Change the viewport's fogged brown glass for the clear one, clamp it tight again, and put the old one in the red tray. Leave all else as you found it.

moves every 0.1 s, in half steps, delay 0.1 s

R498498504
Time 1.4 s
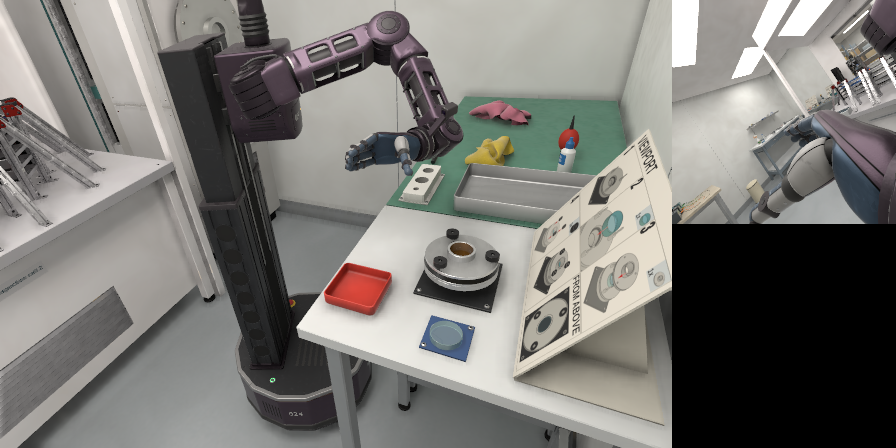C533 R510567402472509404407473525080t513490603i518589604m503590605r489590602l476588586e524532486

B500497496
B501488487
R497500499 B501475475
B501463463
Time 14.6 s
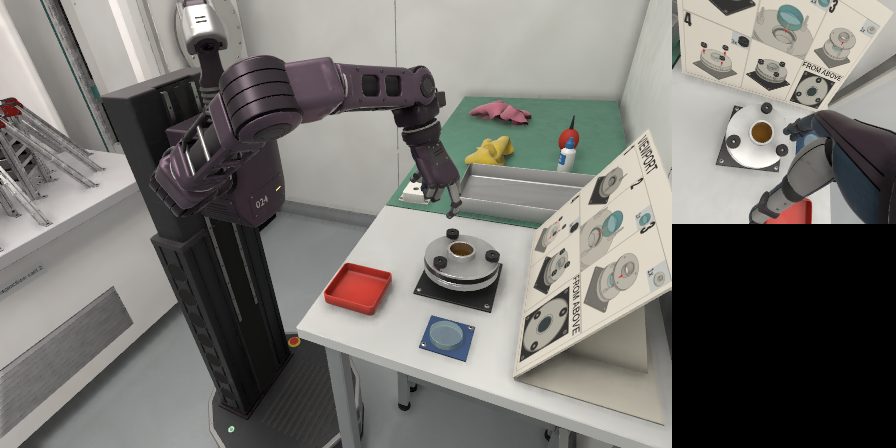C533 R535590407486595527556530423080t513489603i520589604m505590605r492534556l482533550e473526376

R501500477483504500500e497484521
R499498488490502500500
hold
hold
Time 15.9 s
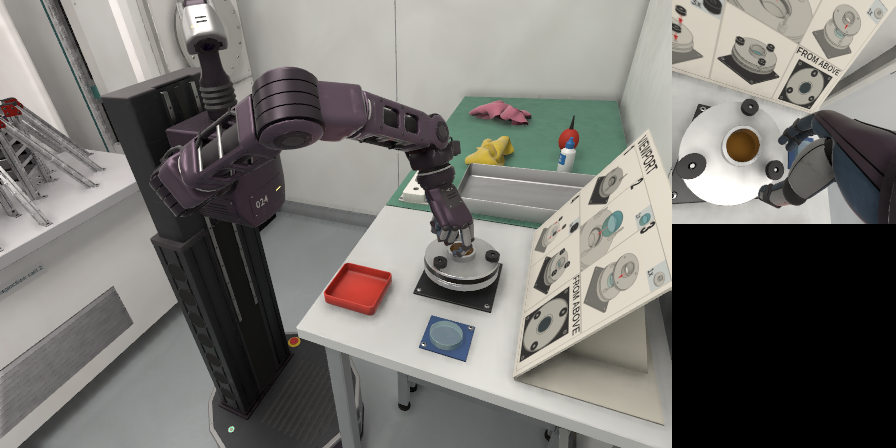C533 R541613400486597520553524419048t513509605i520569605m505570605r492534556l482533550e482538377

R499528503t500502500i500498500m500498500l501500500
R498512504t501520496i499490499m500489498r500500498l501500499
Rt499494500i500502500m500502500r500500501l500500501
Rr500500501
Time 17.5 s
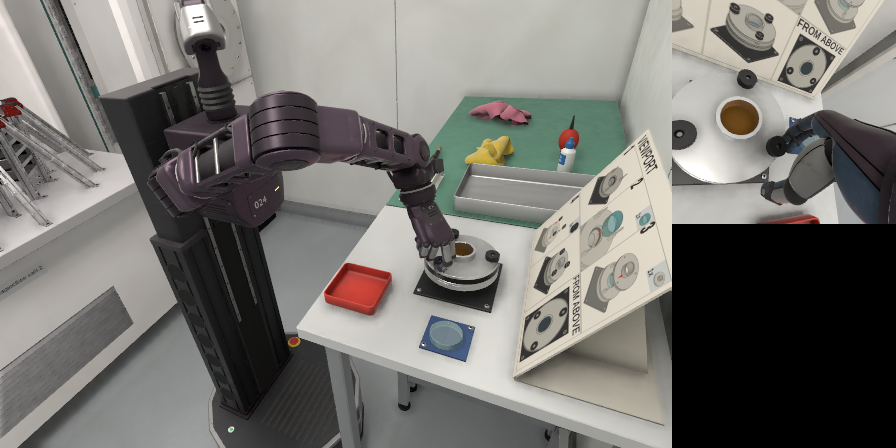C533 R535617401487597520551524417049t512511604i519573605m504573605r492534556l482533550e482540375

R528500481i501495500m502491499
R484500448i501499500m501491499
R444500446i500501500m500498500
R432498486
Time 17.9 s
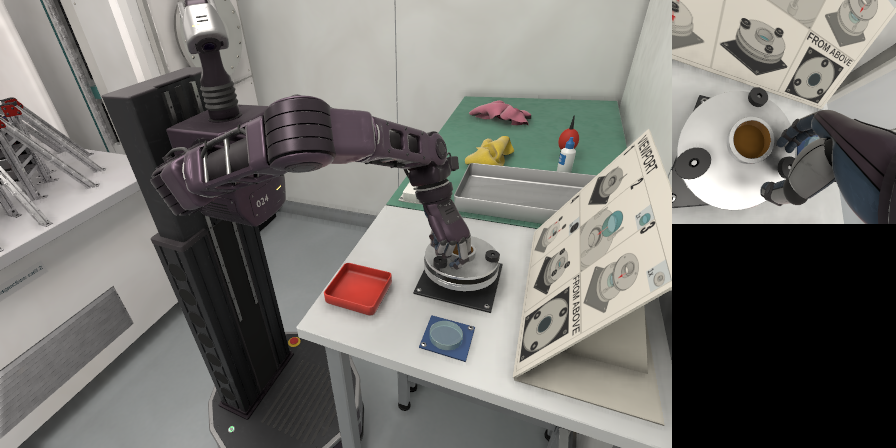C533 R537617398487597520552524418043t512511604i520566605m506566605r492534556l482533550e479541370

R450498527e487476502
R496498541m500501500
R532500534
R551500536
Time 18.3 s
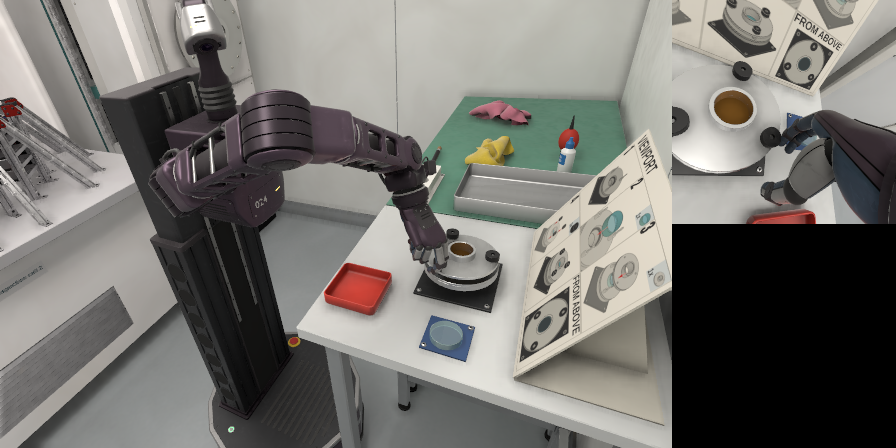C533 R530617400487597520551524418045t512511604i517570605m505567605r492534556l482533550e479538371

R552500544
R543502521i503491501
R528500481m501491499
R484498448i500499500m500492499
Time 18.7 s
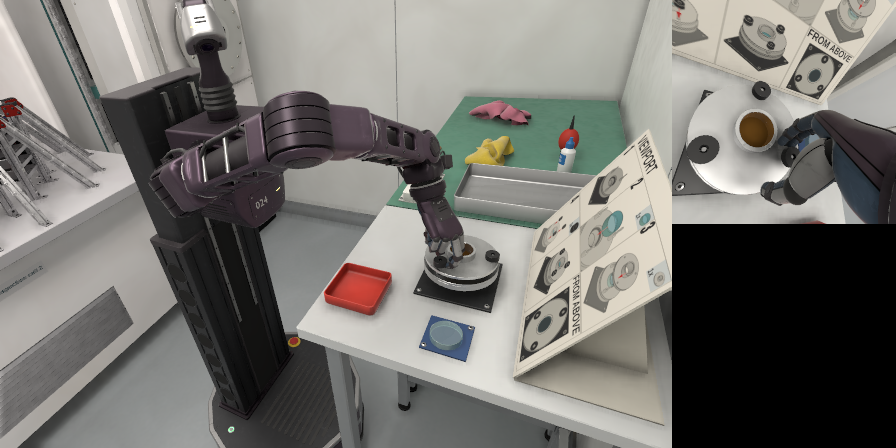C533 R540617404487597520552524418045t512511604i520567605m505571605r492534556l482533550e483542375

R443498444m500498500
R432498486i499502500m500500501
R453498527
R496500541m500501500
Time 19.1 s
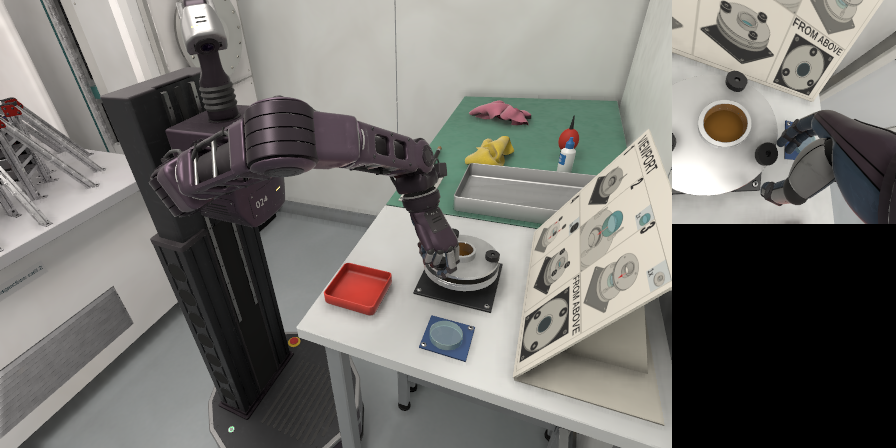C533 R531617397487597521552524418044t512511604i520567605m505567605r492534556l482533550e477539368

R532500534
R548500535i502498500
R550500546i503495500
R542500520i502491500
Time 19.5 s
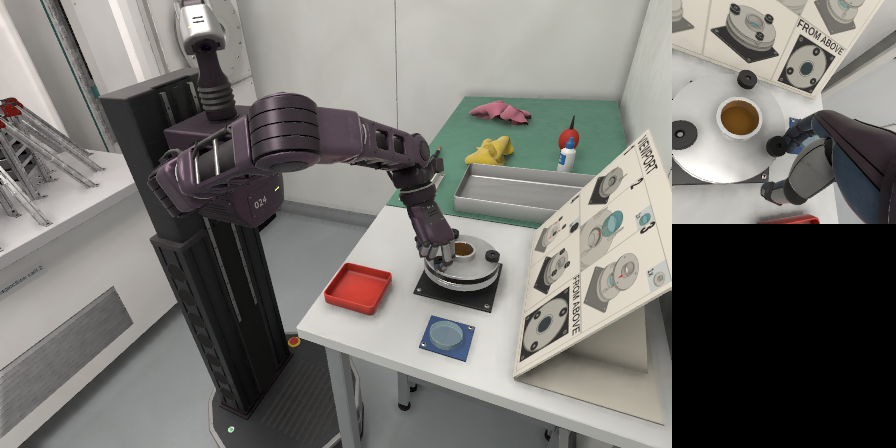C533 R535616401487597520551524417049t512511604i519573605m504572605r492534556l482533550e482541374

R528500481i501495500m502491500e501508494
R484500448i500499500m501491500
R444498446i500501500m500498500
R431498484
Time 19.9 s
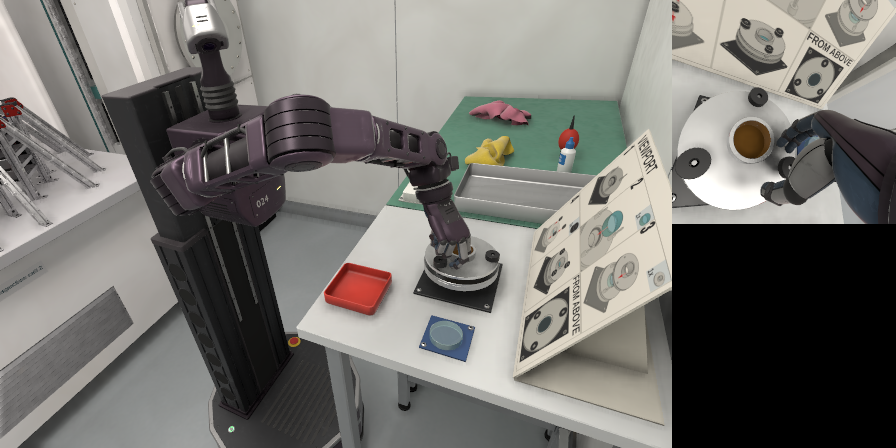C533 R537617398487597520552524418043t512511604i520566605m506566605r492534556l482533550e479540370

R452498525
R496500541m500501500
R532500534
R551498536
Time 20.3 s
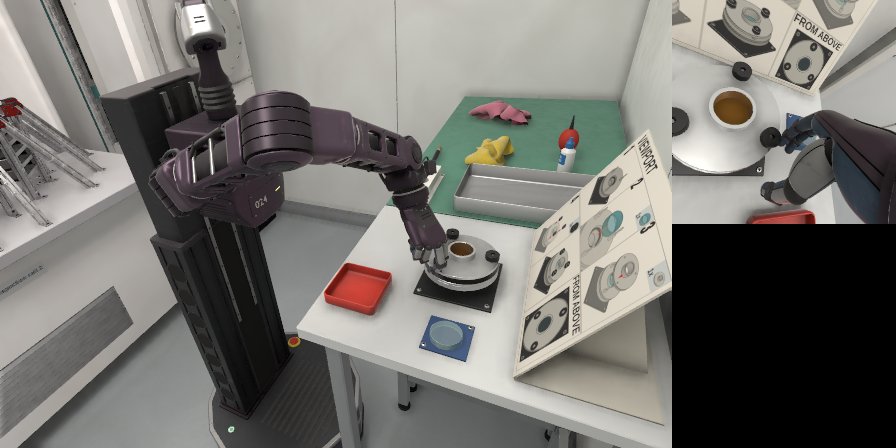C533 R530617400487597520551524418045t512511604i517570605m505567605r492534556l482533550e479539371

R552500544i504496500
R543502521i503491500
R526500482m502491499
R484498448i500499500m501492499
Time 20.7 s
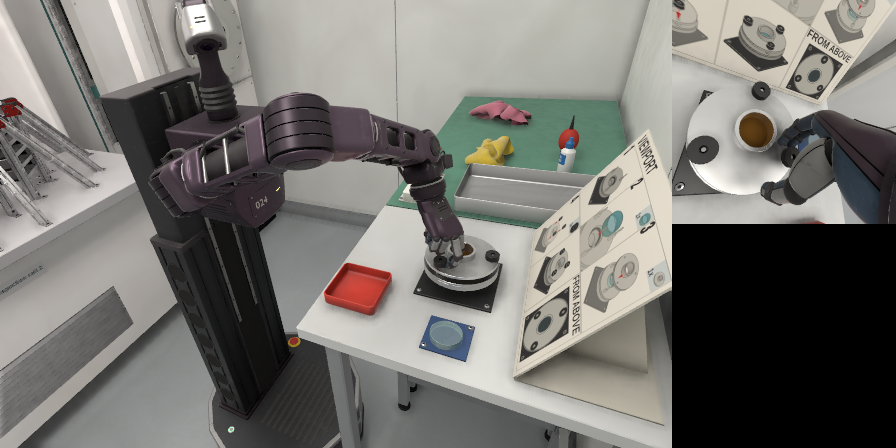C533 R540617404486597520552524418045t512511604i520567605m505571606r492534556l482533550e483542375

R444498446m500498500e454478449
R431500484i499501500
R450498527m499501500
R496498541i500501500m500501500
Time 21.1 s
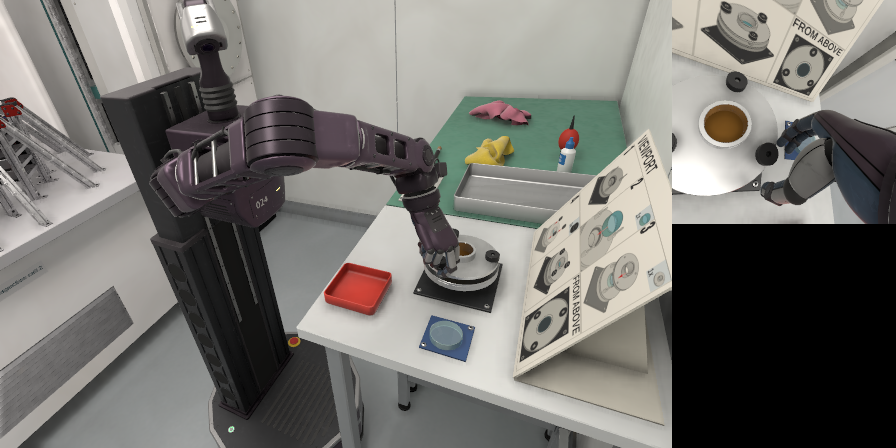C533 R531617397487597521552524418043t512511604i520567605m505567605r492534556l482533550e477538369

R534498532
R551500536
R552500544i503496500
R543502521i502491500
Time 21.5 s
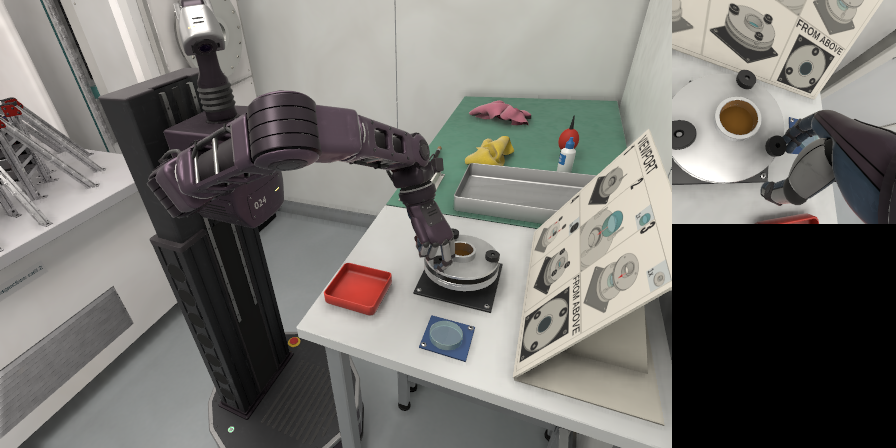C533 R535616401487597520551524417049t512511604i519573605m504573605r492534556l482533550e482540375

R528500481m501491500
R484498448i501499500m500492499
R443500444i500501500m500498500
R431500484
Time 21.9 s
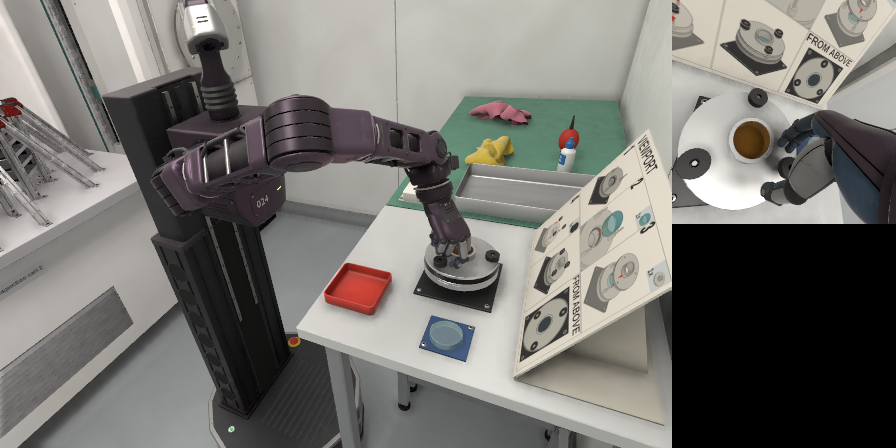C533 R538616398487597521552524418043t512511604i520566605m505567605r492534556l482533550e479541370

R450498527m500501500e488478501
R496498544
R535498534
R551500536
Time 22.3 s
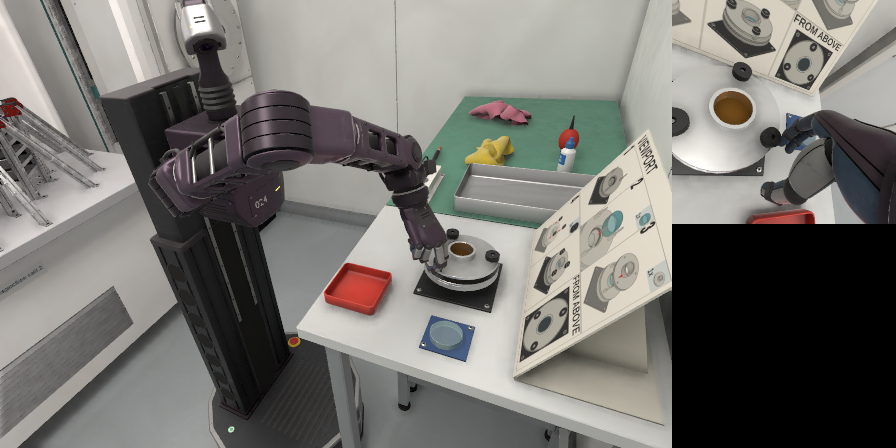C533 R531616400487597520551524417045t512511604i516571605m505567605r492534556l482533550e479539371

R554500543
R543502521i502492500
R528500481i501495500m502492500
R484498448i500499500m501492499
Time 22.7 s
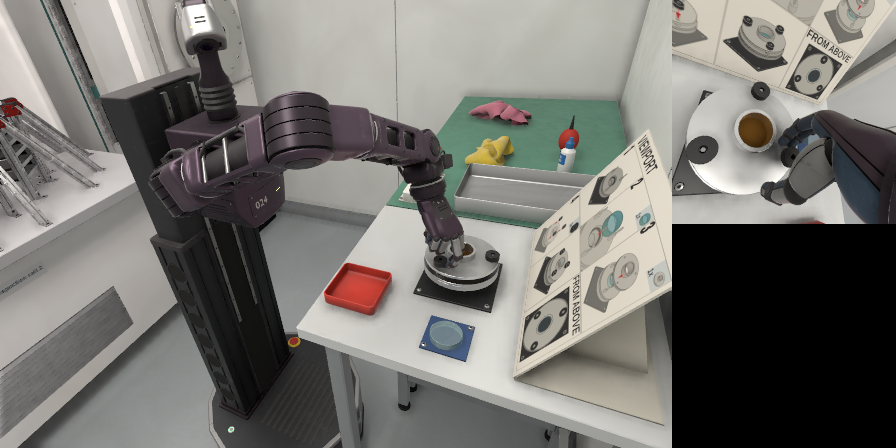C533 R540616403486597520552524418044t512511604i520567605m505569605r492534556l482533550e483542375

R443498444m500498500
R432500486i500501500
R450498527m500501500e487478502
R495498542m500501500
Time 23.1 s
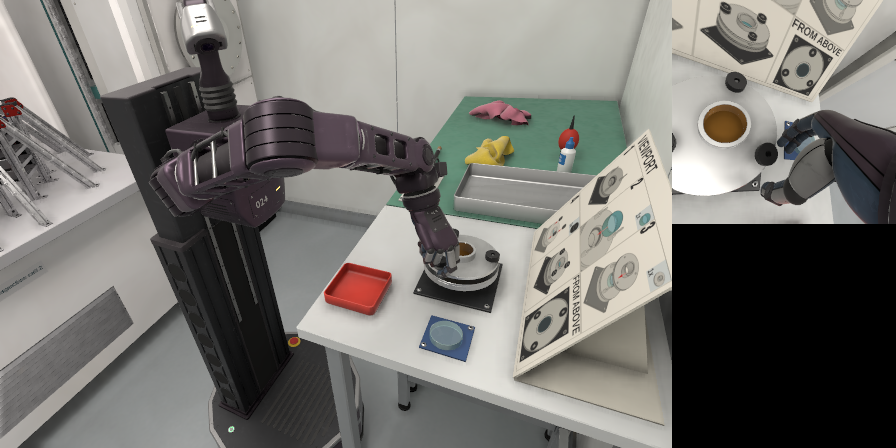C533 R531616397487597521552524418043t512511604i520567605m505567605r492534556l482533550e477538368

R534498532
R551500536
R553500546
R542502520i502492501
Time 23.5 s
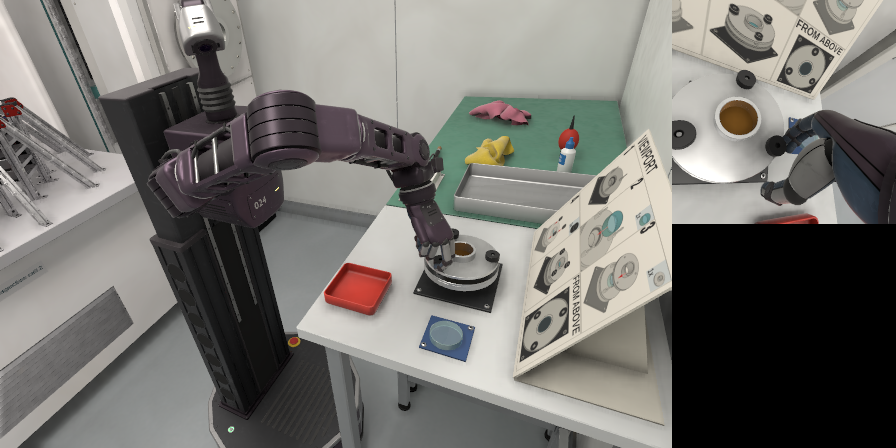C533 R535616401487597520551524417049t512511604i519573605m504573605r492534556l482533550e482540375

R532500483m502491500
R518498466i500499500m501491500
Rm500498500
Ri500501500
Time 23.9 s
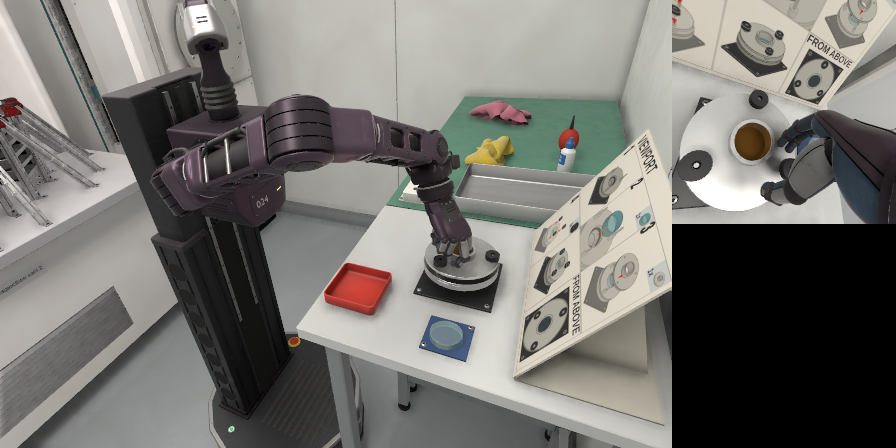C533 R541616400487597521552525418043t512511604i520567605m506566605r492534556l482533550e483542374

Ri500501500
Rm500501500
R482500491
R449500472
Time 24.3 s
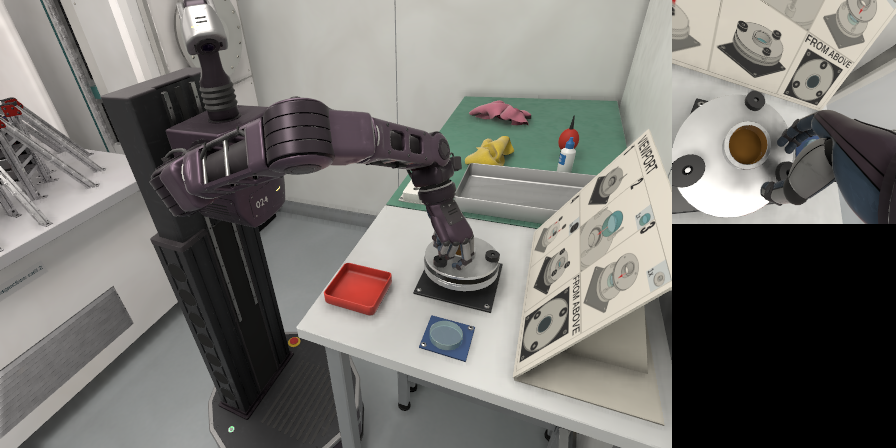C533 R541616400487597521552524418044t512511604i520568605m505567605r492534556l482533550e482542373

R429498478
R435498511
R471498536
R518500536
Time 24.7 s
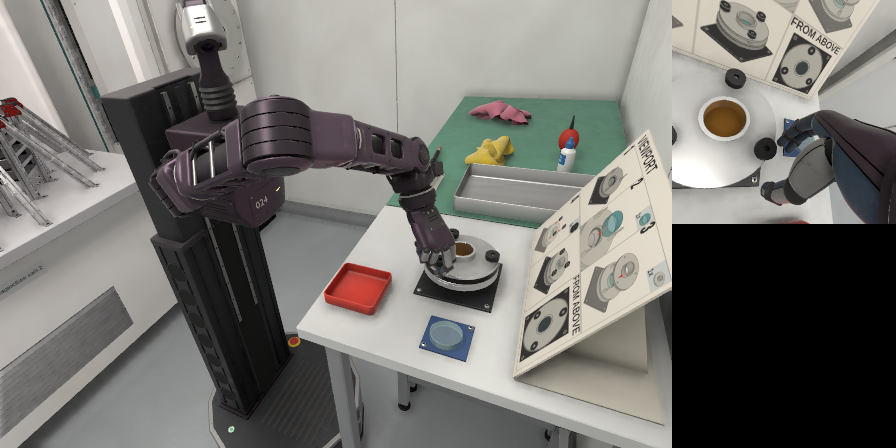C533 R529616399487597521552524418044t512511604i520568605m505567605r492534556l482533550e477539369

R544500533e530508537
R552500544i502498500
R546500536i503493500
R539500500i502492500
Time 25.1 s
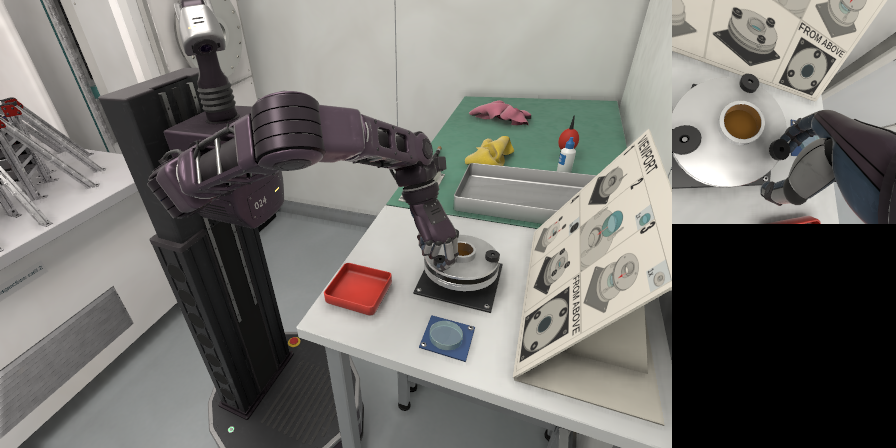C533 R537616403487597520551524417050t512511604i519571605m504576606r492534556l482533550e483540376

R507500461i501498500m501490499
R460500440
R434500463m500499500
R436498509
